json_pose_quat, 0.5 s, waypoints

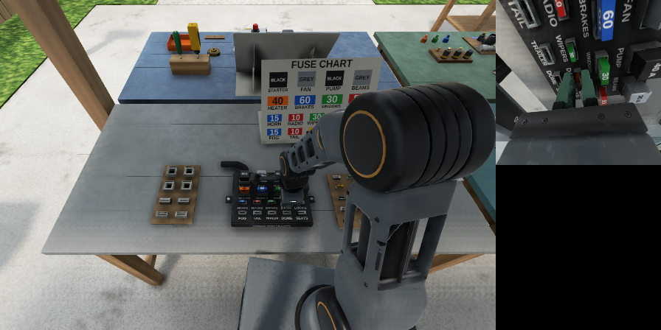R 365 106 58, 1 0 -100, 99 14 1, 14. Base. Head 8 54. Camera 13 177 703, 58 8 -81, 14 -99 0
{"arm": {"position": [0.365, 0.106, 0.058], "rotation": [0.002, 0.656, 0.755, 0.002], "gripper": 0.014}, "base": [0.000, 0.000, 0.000], "head": [0.139, 0.939]}

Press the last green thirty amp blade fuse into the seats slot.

{"arm": {"position": [0.389, 0.071, 0.084], "rotation": [0.003, 0.656, 0.754, 0.002]}, "head": [0.137, 0.939]}
